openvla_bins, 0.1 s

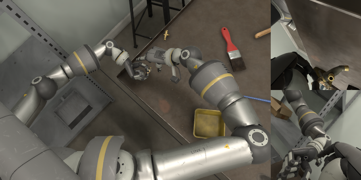R 53 -101 816, -20 21 96, -89 -44 -9, 60, tips 12 -10 103, 13 89 104, 5 36 63, -8 34 56, -18 33 50. L 61 -75 872, 99 7 -10, 5 -98 -20, 0, tips 12 -34 90, 16 -45 91, 5 -37 53, -8 -36 47, -19 -35 43. Camera 875, -18 -30 -94

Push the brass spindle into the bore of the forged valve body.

128 129 128 130 121 121 190 128 128 128 128 128 128 128 128 128 128 128 128 128 128 128 127 129 127 128 132 130 1 128 128 128 128 128 128 128 128 128 128 128 128 128 128 128
